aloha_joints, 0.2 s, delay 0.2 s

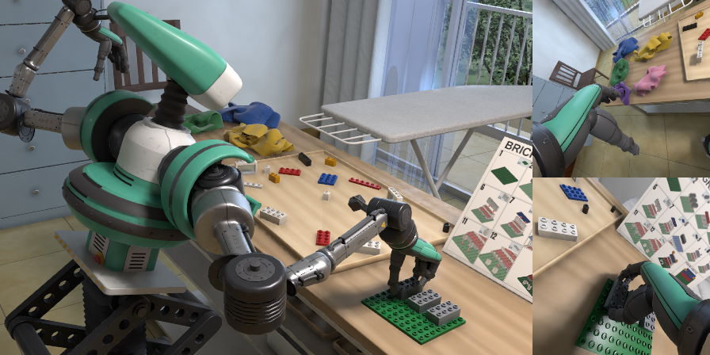R joints 120 119 -98 130 79 -60 14, 415 -439 30, 1 1 -100, 100 -2 0, 57, tips 15 11 124, 24 83 125, 6 83 125, -10 43 57, -22 42 51. L joints 115 133 -33 124 111 -109 21, 195 472 289, -2 0 -100, -90 -43 2, 96, tips 15 12 123, 21 -106 124, 4 -106 125, -13 -107 122, -28 -104 102. Torso joints 118. Base. Camera -512 -1130 719, 57 72 -39, 80 -60 5
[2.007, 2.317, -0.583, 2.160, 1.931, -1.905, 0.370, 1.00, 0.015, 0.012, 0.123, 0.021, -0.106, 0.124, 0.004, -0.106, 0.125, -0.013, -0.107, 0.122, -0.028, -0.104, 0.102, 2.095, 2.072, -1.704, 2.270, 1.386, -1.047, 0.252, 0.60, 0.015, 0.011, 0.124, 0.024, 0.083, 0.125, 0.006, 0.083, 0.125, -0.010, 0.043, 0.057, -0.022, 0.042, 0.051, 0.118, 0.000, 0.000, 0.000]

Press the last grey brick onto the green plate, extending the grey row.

[2.001, 2.313, -0.582, 2.165, 1.931, -1.903, 0.378, 1.00, 0.015, 0.012, 0.123, 0.021, -0.106, 0.124, 0.004, -0.106, 0.125, -0.013, -0.107, 0.122, -0.028, -0.104, 0.102, 2.112, 2.071, -1.775, 2.259, 1.350, -1.014, 0.250, 0.45, 0.017, 0.048, 0.115, 0.023, 0.065, 0.123, 0.005, 0.065, 0.121, -0.011, 0.042, 0.056, -0.021, 0.041, 0.051, 0.118, 0.000, 0.000, 0.000]
